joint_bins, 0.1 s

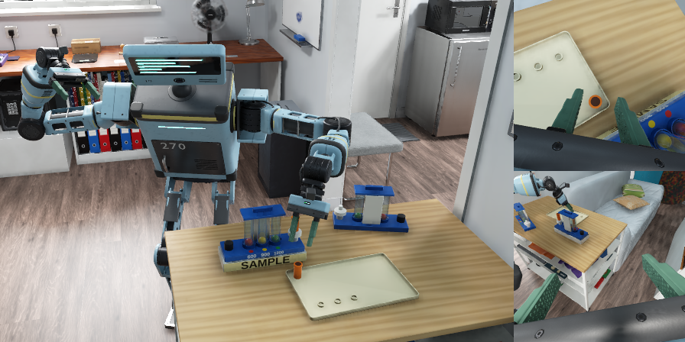R joints 65 75 39 132 -54 85 -2, 306 -296 423, 58 69 -42, 81 -53 25, 110. L joints 127 67 -93 86 -87 59 -1, 639 437 131, 51 -19 -84, -34 -94 0, 43. Torso joints 337. Base. Camera 1865 409 975, -89 -7 -46, -9 100 1

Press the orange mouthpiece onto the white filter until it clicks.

128 128 128 128 128 128 128 255 128 127 128 127 128 128 128 101 128 128 128 128
